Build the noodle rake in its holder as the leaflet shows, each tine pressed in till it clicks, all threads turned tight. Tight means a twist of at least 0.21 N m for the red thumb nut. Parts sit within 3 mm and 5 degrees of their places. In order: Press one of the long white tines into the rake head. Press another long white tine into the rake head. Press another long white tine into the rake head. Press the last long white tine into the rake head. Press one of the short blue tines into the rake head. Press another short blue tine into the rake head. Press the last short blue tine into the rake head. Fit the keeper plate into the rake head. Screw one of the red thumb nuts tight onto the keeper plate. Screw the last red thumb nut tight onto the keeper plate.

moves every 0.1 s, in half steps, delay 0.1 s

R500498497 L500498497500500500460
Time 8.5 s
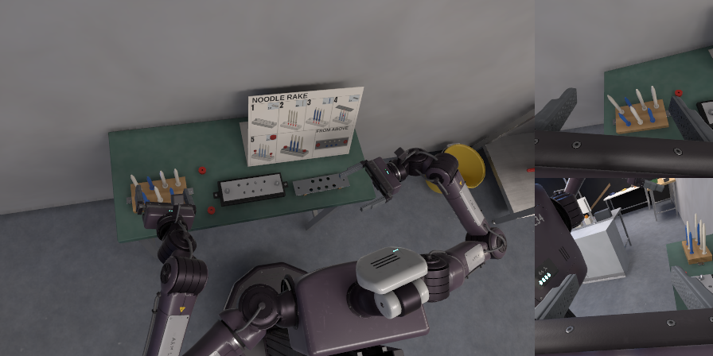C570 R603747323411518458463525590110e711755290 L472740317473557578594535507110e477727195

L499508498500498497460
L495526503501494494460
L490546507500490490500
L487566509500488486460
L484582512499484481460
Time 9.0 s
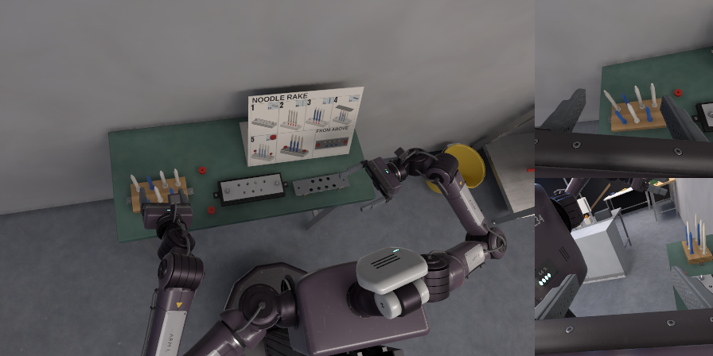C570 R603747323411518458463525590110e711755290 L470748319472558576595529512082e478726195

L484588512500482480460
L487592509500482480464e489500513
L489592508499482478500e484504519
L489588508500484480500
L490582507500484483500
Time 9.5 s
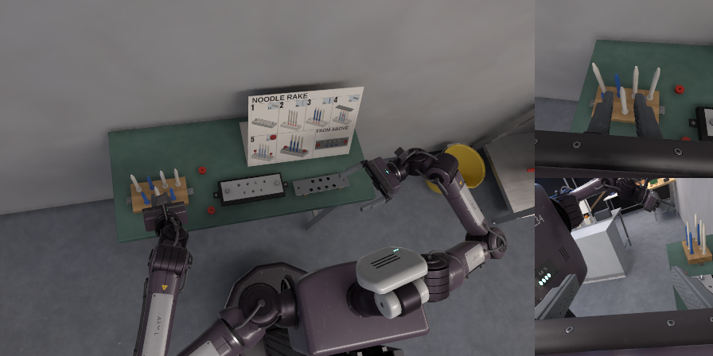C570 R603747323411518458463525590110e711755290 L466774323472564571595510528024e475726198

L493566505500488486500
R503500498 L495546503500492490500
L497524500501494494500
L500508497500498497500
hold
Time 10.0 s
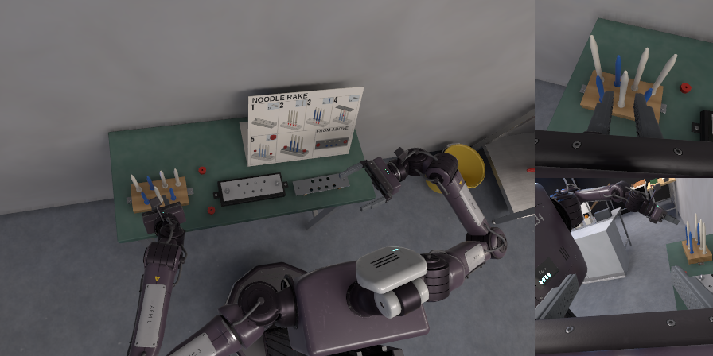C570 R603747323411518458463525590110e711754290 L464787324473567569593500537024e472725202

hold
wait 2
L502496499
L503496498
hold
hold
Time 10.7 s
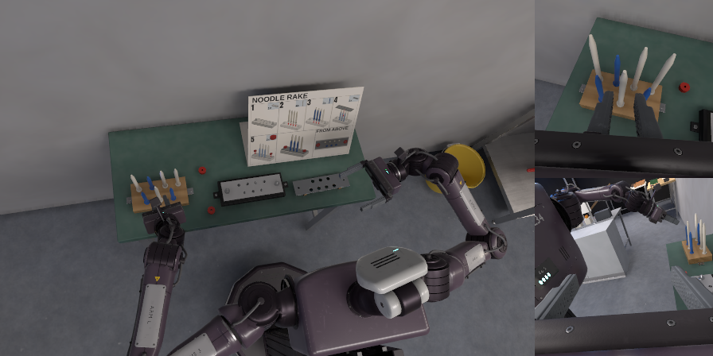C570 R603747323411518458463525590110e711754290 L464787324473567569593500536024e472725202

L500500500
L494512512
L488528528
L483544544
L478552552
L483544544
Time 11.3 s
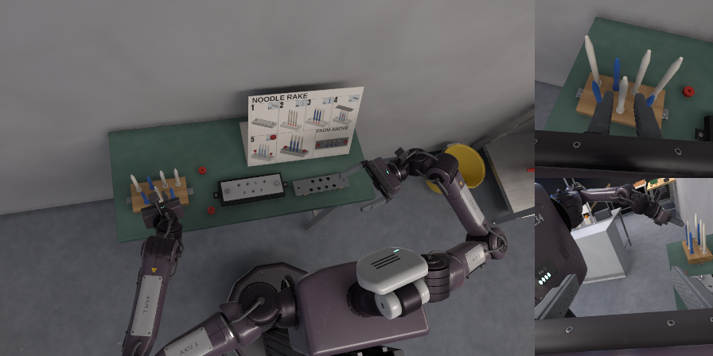C570 R603747323411518458463525590110e711754290 L462793330473567569593500536024e468726210

L489530530
L497512512
L500502500
hold
hold
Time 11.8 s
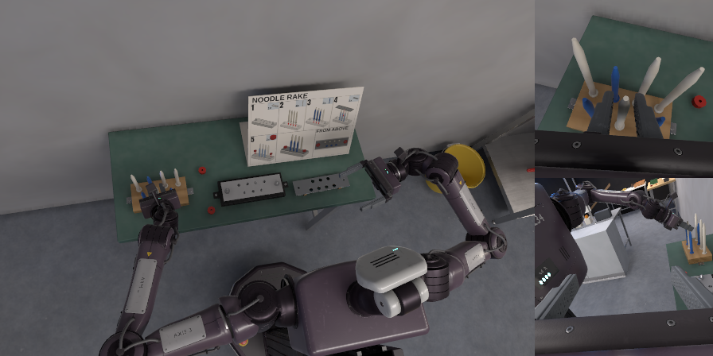C570 R603747323411518458463525590110e711754290 L459801338473567569593500537024e464728219

L502498499500500500476
hold
hold
hold
hold
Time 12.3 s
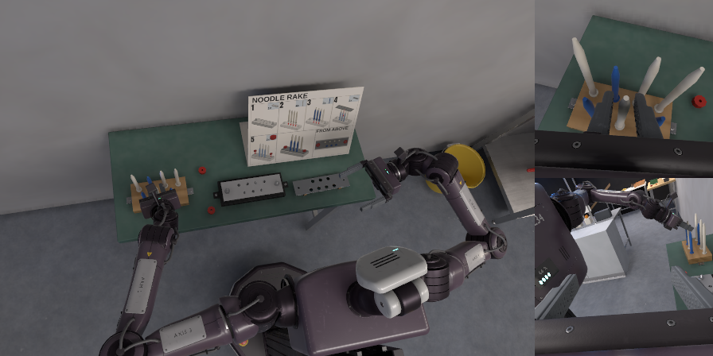C570 R603747323411518458463525590110e711754290 L459801338473567569593500537019e464728219

hold
L500496497
L500480497
L502458496e503504490
L510440486e508508477
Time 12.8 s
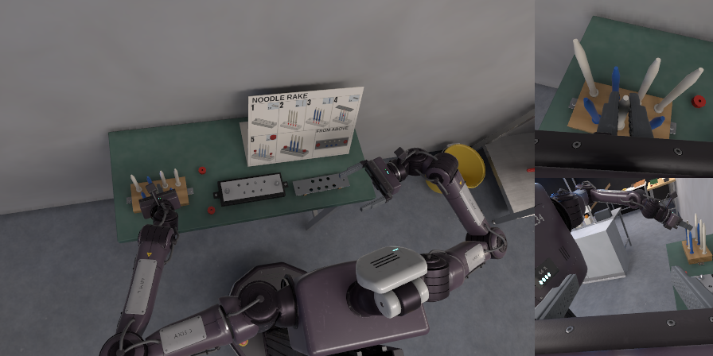C570 R603747324411518458463525590110e711755290 L459798338473567569593500536011e464728217

L519430474500502500500
L538436463500504500500
L557448462500506500500
L572458488500506500500
L584468521500506500500
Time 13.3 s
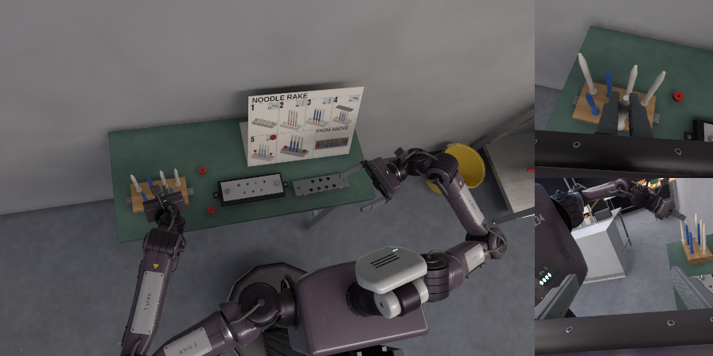C570 R603747323411518458463525590110e711755290 L467783331475567570594500534011e468728209

L586480549500506500500
L585488560500506500500
L588492558500506500500
L594498549500506500500
L598502538500504500500
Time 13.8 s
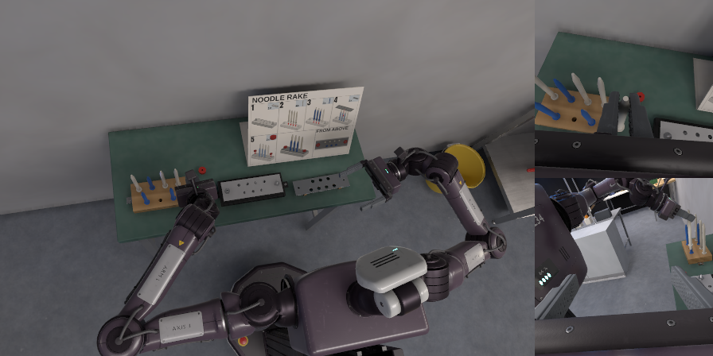C570 R603747324411518458463525590110e711755290 L493778344480567571596500528011e459731240

L599506532500504500500e508510639
L600510530500504500500e523504639
L602510526500504500500e537488638
L604514522500504500500e552468635
L603514520500504500500e568446630
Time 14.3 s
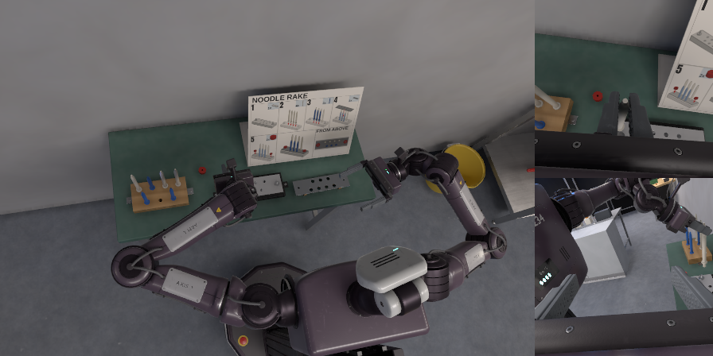C570 R603747324411518458463525590110e711754290 L520781353483567572597499524011e467729278

L603516517500504500500e584432617
L600516512500504500500e594432600
L587520509e591448580
L571524506500502500500e582460560
L543530501e557470535
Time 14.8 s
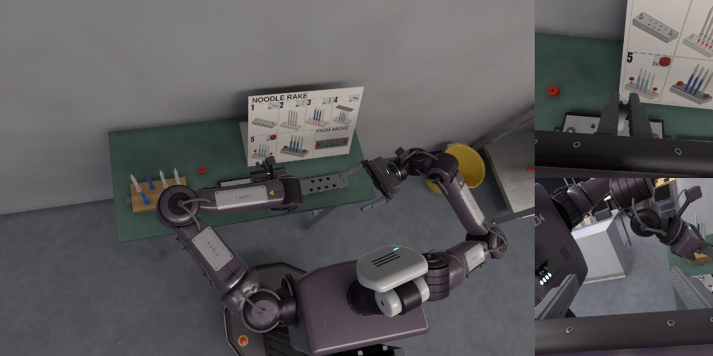C570 R603747324411518458463525590110e711755290 L545785358484567572598500521011e487715300

L516532498e532482517
L503518498e512494506
hold
hold
hold
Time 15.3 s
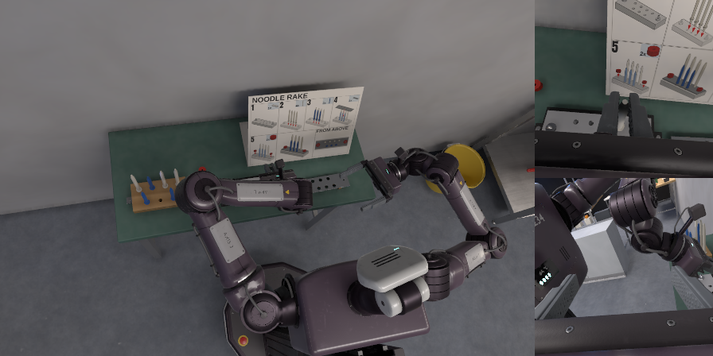C570 R603747324411518458463525590110e711754290 L551791358485567572598500521011e496711306

hold
hold
L498500497
L497500495
L497500495
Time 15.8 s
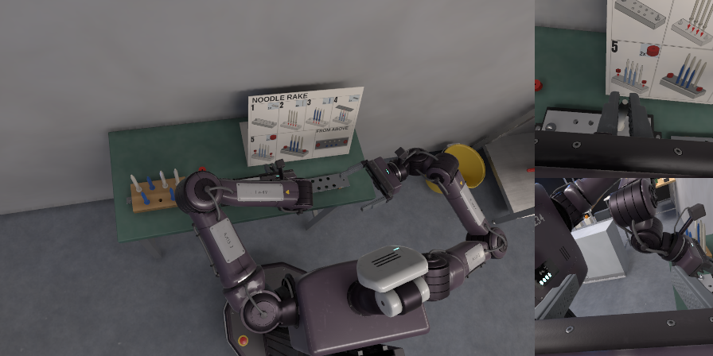C570 R603747324411518458463525590110e711754290 L551791358485567572598500520011e496711306

hold
hold
L499492498e500490497
L501488502e505480497
L503490505e509480499
L503496508e510486500
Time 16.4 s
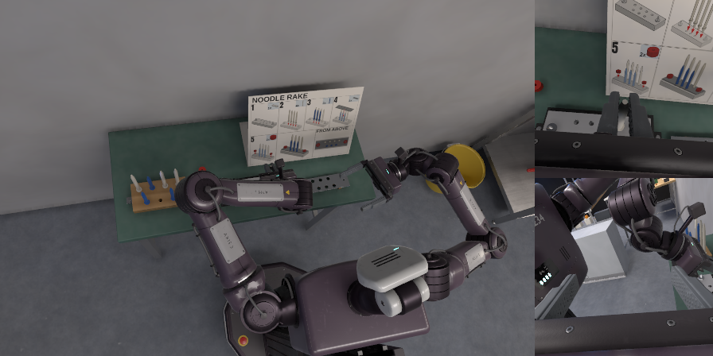C570 R603747324411518458463525590110e711754290 L551790358485567573598500520011e497709305

L502498506e506494501
hold
hold
hold
hold
hold
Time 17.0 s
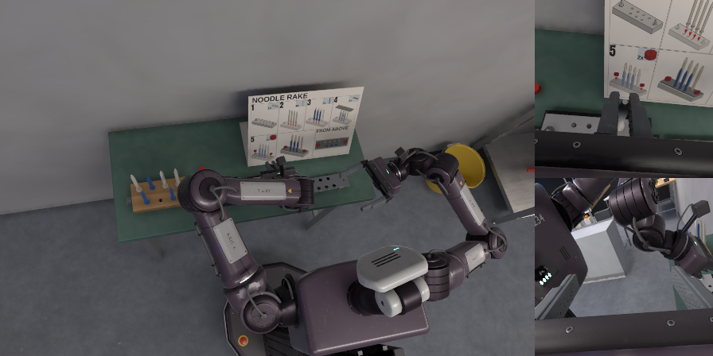C570 R603747324411518458463525590110e711754290 L551790360485567572598500520011e498707305

L500502497e503494500
L499504498e504490499
L499506498e500496500
L498508497e498502501
L498510497
L498510497
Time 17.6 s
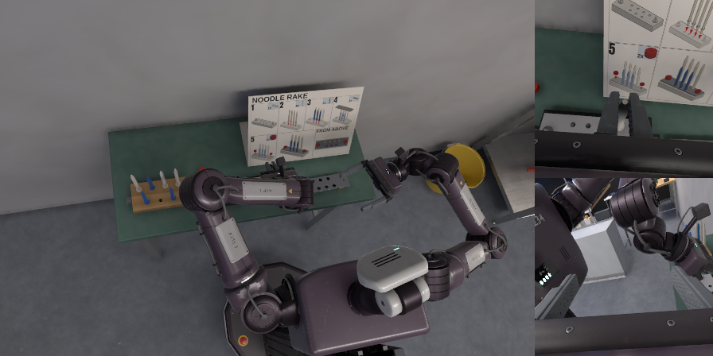C570 R603747324411518458463525590110e711754290 L551792360485567572598500520011e499706306

L500510497
L500510497
L498510497
L498510497
L498508497
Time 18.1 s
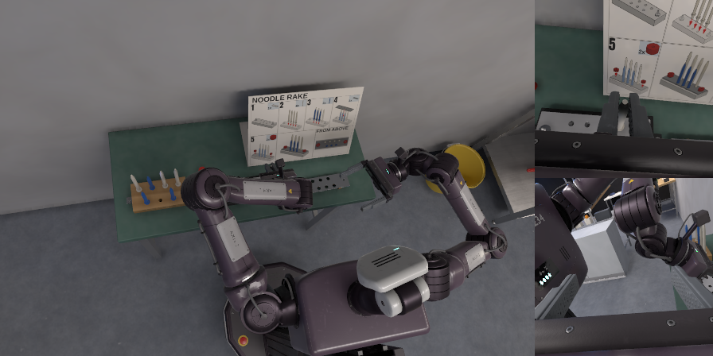C570 R603747324411518458463525590110e711754290 L551795360485567572598500521011e500707307

L500508497
L500510497
L498512497
L498516497499500498500
L496522498
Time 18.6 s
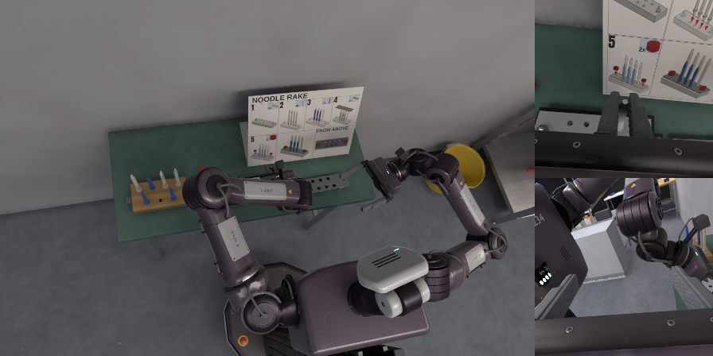C570 R603747323411518458463525590110e711754290 L552797360485567573598500520011e501709308

L499524498
L499500498497500500500
hold
hold
hold
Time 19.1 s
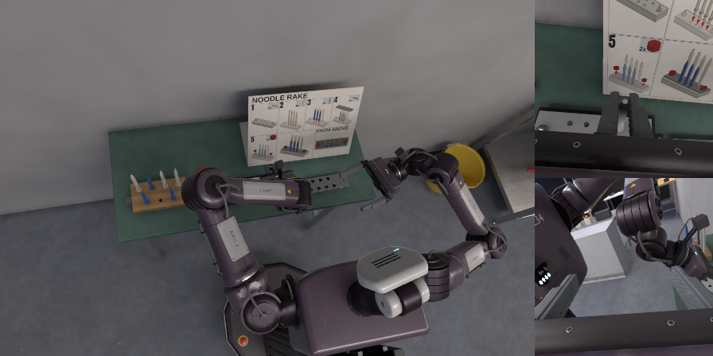C570 R603747324411518458463525590110e711755290 L551797360485567573598500520011e500709307

hold
hold
L499500498499500498510
hold
hold
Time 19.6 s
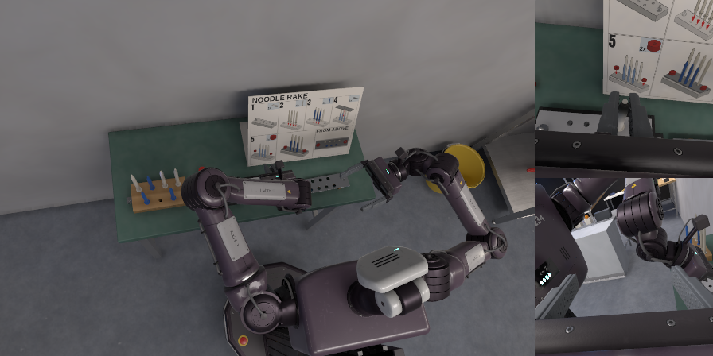C570 R603747323411518458463525590110e711754290 L551797360485567573598500521011e500709307

hold
hold
hold
L500492490
L504480478e505480497
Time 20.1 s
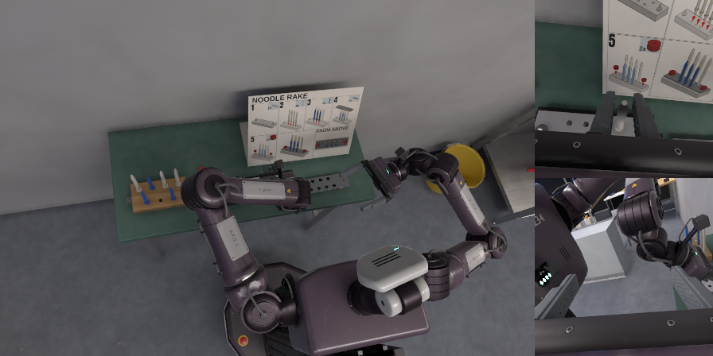C570 R603747324411518458463525590110e711754290 L551797360485567572598500521021e500709307

L503470466500500500503e517458493
L498464460e523440484
L480470462e506444474
L451484473500496500500e468472466
L425496485500494500500e433498457
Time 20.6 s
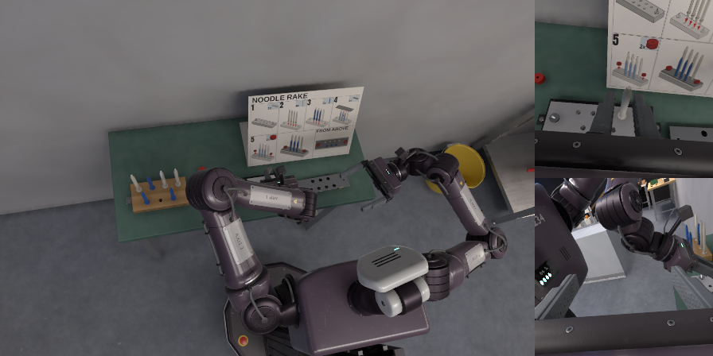C570 R603747323411518458463525590110e711754290 L551790352485567573598500520021e503697303

L406502489498494501500e411512441
L399504489500494500500e394532423
L400504488500494500500e378568405
L400504488500494500500e383590384
L399504489500494500500e401600364
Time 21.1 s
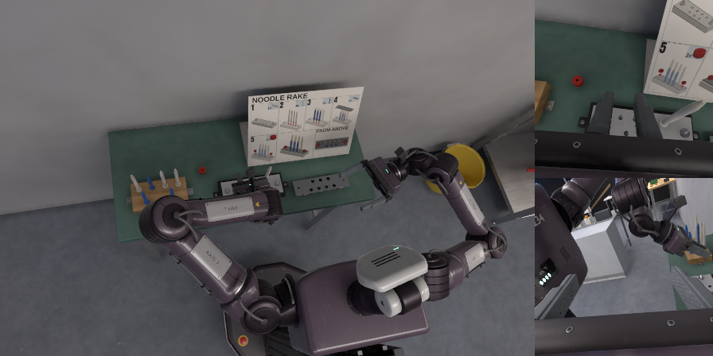C570 R603747324411518458463525590110e711754290 L523790349481568571596500526024e470709277

L399504489500492500500e429602356
L396504488501492502500e457582364
L396504488501494502500
L397502490500494500500
L403504491500494500500
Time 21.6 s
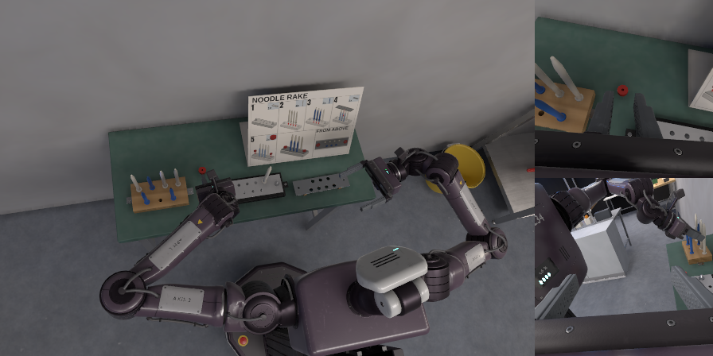C570 R603747323411518458463525590110e711754290 L495792346476568570594500533024e459730241

L410506495501494502500
L426516506
L449530524500498500500
L468536535500498500500
L484530533
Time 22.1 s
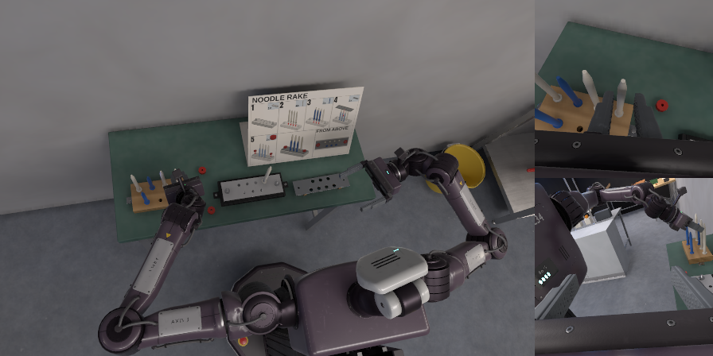C570 R603747323411518458463525590110e711754290 L475796348473568569593500536024e460734233

L494520519
L499506506
hold
hold
hold
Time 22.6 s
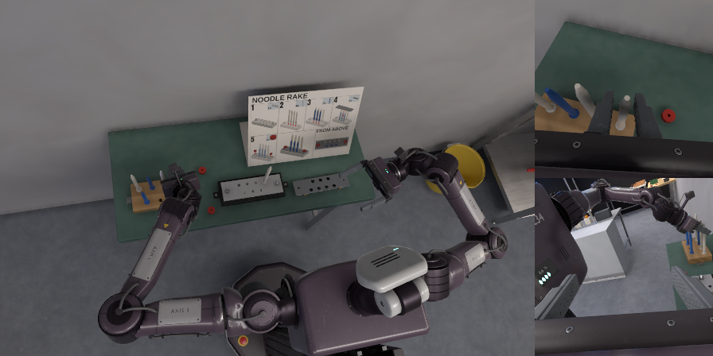C570 R603747323411518458463525590110e711754290 L473801353473567569593500537024e459732238

hold
hold
L502498499
hold
L502498499
hold
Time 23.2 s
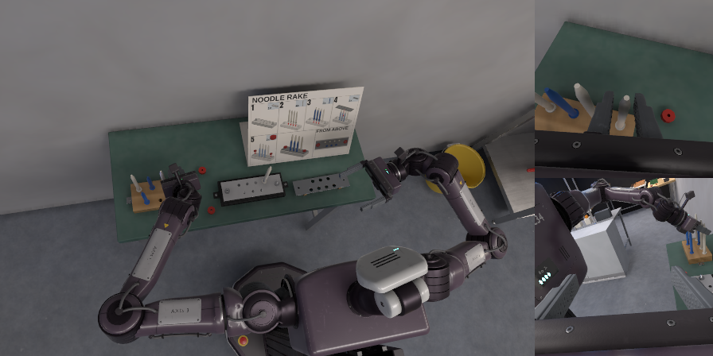C570 R603747323411518458463525590110e711754290 L473801354473567569593500537024e459732239

hold
L502498499500500500476
hold
hold
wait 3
L500496497
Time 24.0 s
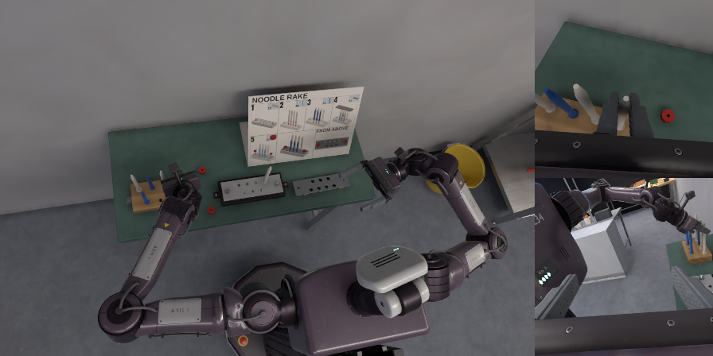C570 R603747323411518458463525590110e711754290 L473801354473567569593500537011e459732239

L500480497
L503460498
L513450498
L529448499500502500500
L558464503500504500500
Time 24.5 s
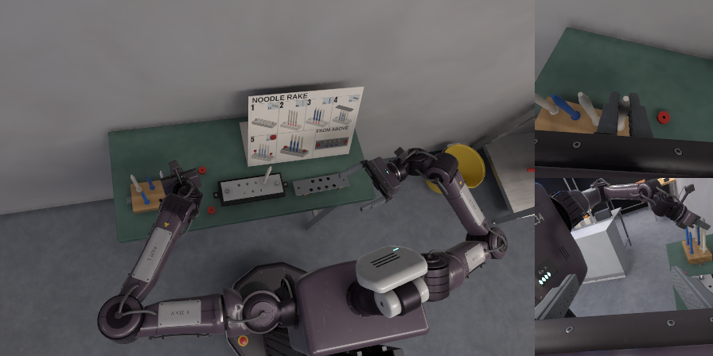C570 R603747323411518458463525590110e711754290 L474794354473567569593500537011e459732238

L585482506500506500500
L601492507500508500500
L606496508500508500500e508464590
L608496507500506500500
L607494505500506500500
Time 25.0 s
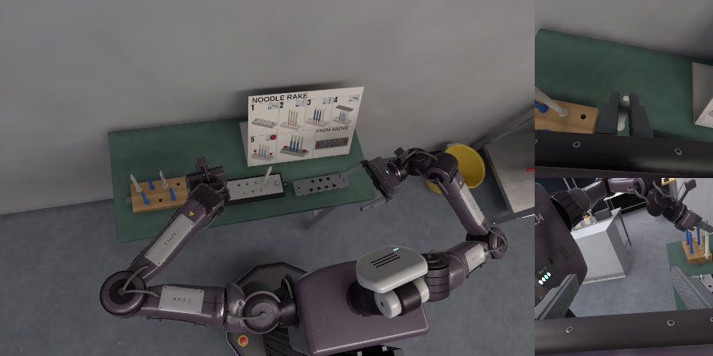C570 R603747324411518458463525590110e711754290 L497789356477567570595500531011e460726254

L608496504500508500500
L608496507500508500500e554462614
L608496507500508500500
L605496506500508500500
L593500503500506500500e580466588
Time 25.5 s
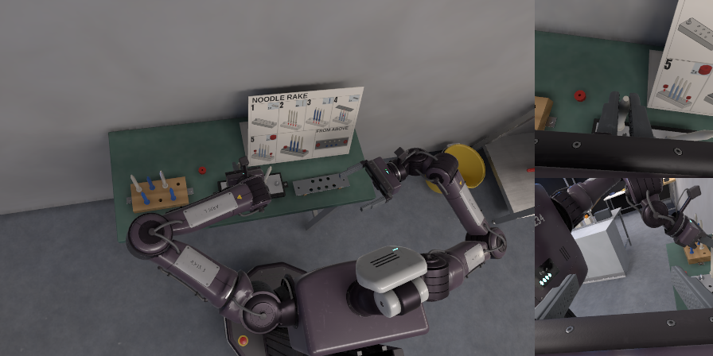C570 R603747324411518458463525590110e711755290 L527788358482567572597500524011e472716284

L574508501500504500500e576464569
L546518499
L519528499500502500500
L502520499
L498506497
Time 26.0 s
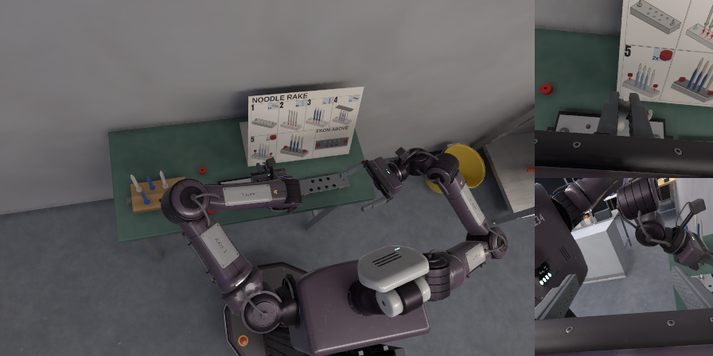C570 R603747324411518458463525590110e711754290 L544792359485567572598501520011e489711301

hold
hold
hold
hold
L498500497
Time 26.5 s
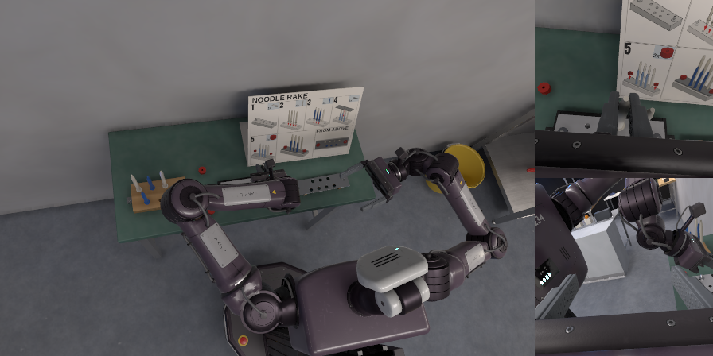C570 R603747323411518458463525590110e711754290 L544793359485567573598500520011e488712301

hold
hold
L498498497
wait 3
L498502497499500498500
L498506497
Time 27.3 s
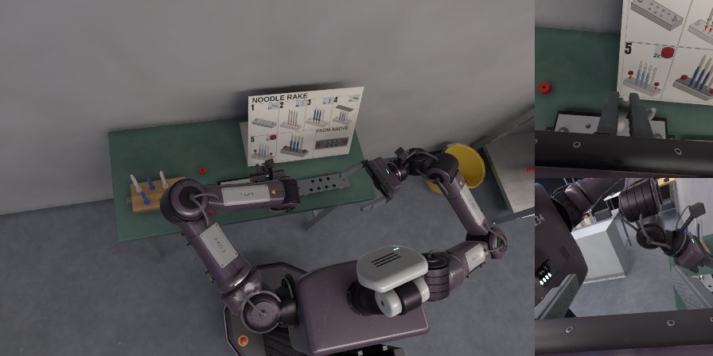C570 R603747324411518458463525590110e711754290 L544793359485567573598500520011e488712301

L499510498
L499510498
L500510497
L499510496
L498510497
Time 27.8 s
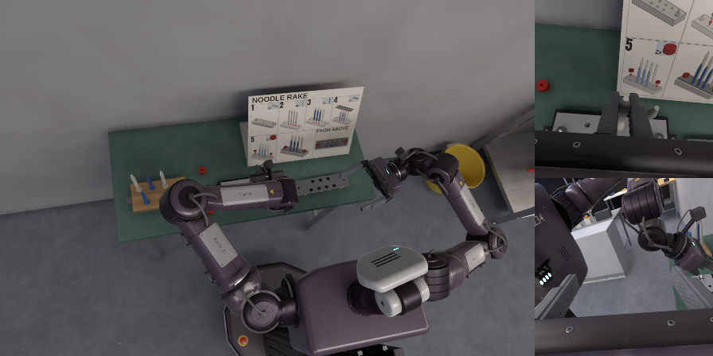C570 R603747324411518458463525590110e711754290 L543796359485568572598500520011e488714301

L499508498
L499508498
L500510497
L500510497
L499510496
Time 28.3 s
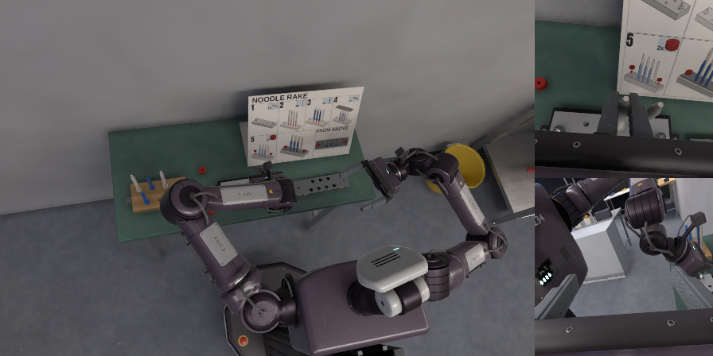C570 R603747324411518458463525590110e711754290 L544799359485568572598500520011e488716302

L498510497
L498512497
L498516497
L498522497
L497500500500500500500
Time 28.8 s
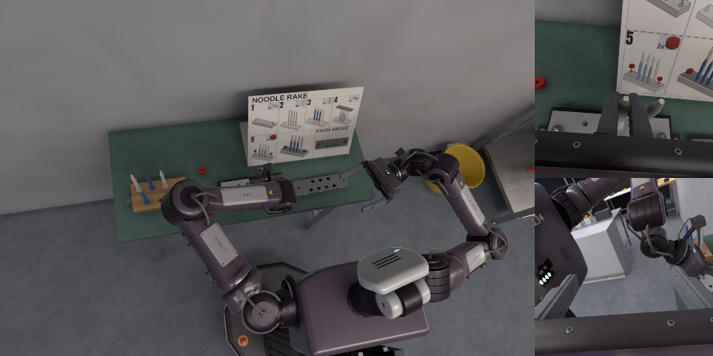C570 R603747323411518458463525590110e711754290 L544800359485567573598500520011e488717302

L499500498497500500500
L499500498
hold
hold
hold
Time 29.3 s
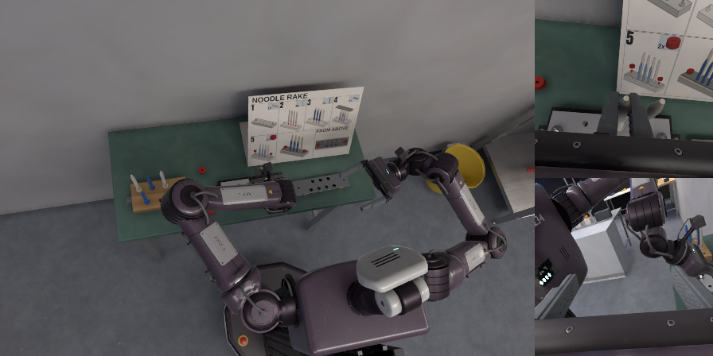C570 R603747323411518458463525590110e711754290 L544800359485567573598500520011e488717302

L499500498499500498510
hold
hold
hold
hold
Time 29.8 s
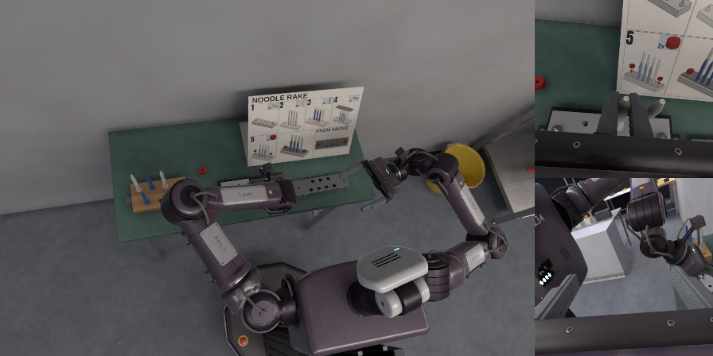C570 R603747323411518458463525590110e711754290 L544800359485567573598500520018e488717302

L499498496
hold
L501488487
L503476473500500500503
L500468463e509472499
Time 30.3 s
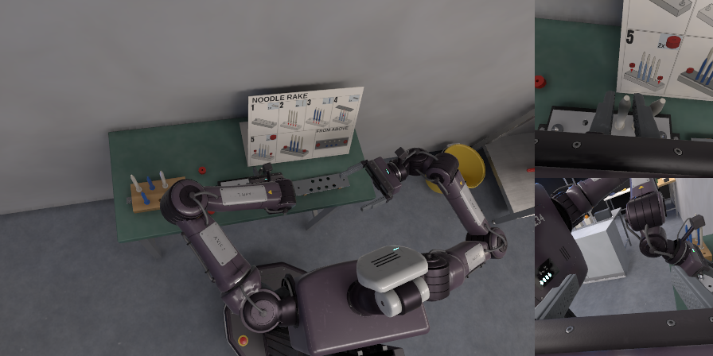C570 R603747324411518458463525590110e711754290 L544799358486567572598499520021e488716301

L494464457e503462490
L467472464500498500500
L435486478500494500500
L412496487500494500500
L399500489500494500500
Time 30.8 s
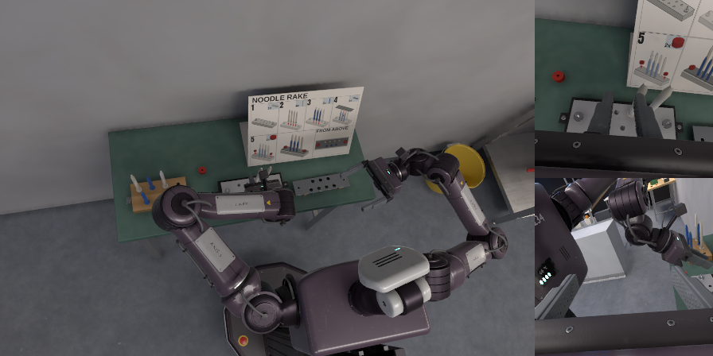C570 R604747323411518458463525590110e711754290 L537792349484567572598499522024e482711294

L395500487500494500500
L395498487500494500500
L397500487501494502500
L396500488501494502500
L394500489500492500500
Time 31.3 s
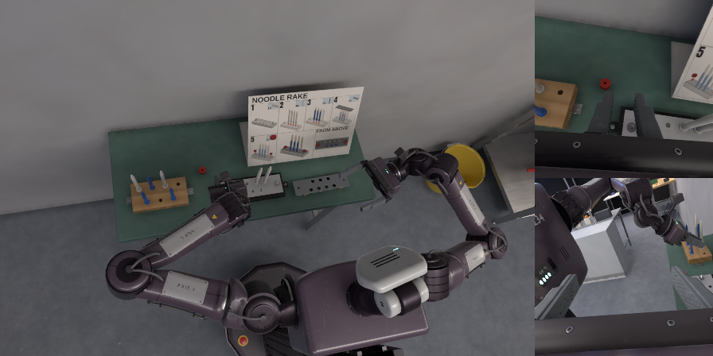C570 R603747323411518458463525590110e711754290 L505793346479567571596500528024e459727249

L393500488500492500500
L396500488501494502500
L396500488501494502500
L406500489500494500500
L420498491500496500500
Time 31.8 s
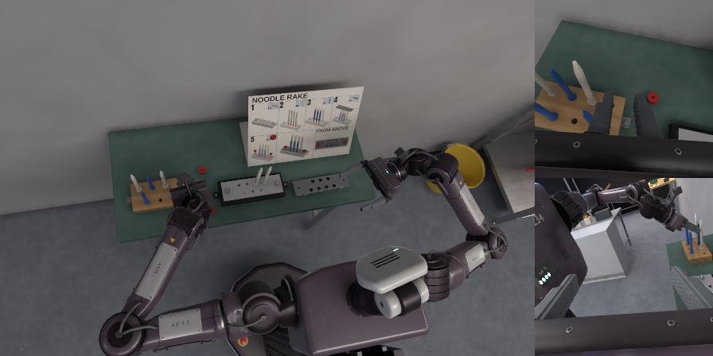C570 R603747323411518458463525590110e711754290 L476793344474567569594500535024e462737225

L442500495501496502500
L467504502
L482516516
L485530530
L487534534
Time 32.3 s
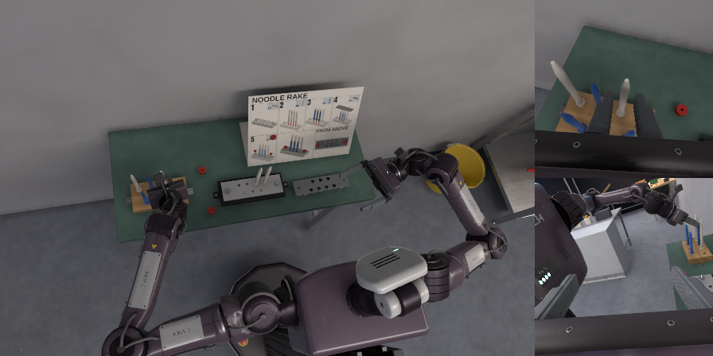C570 R603747323411518458463525590110e711754290 L464795345473567569593500537024e462738223

L491528529
L494516516
hold
L500498497
hold
